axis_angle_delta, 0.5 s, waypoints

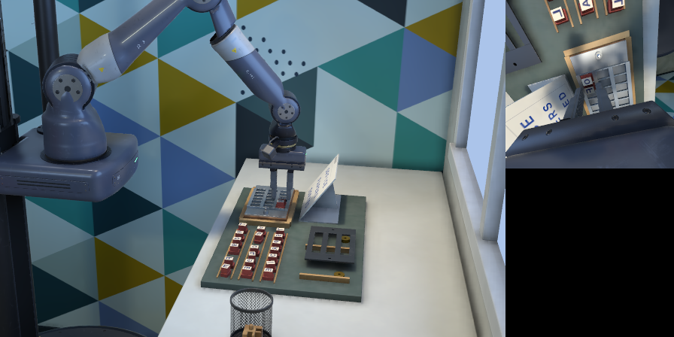R 536 130 73, 0 1 -100, -100 -2 0, 25. Base. Camera 736 -1555 785, -15 92 -36, 99 17 2

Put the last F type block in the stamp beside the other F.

position: -4.9 -19.2 1.8; rotation: -0.12 0.23 -0.97 0.8
base: 0.0 0.0 0.0
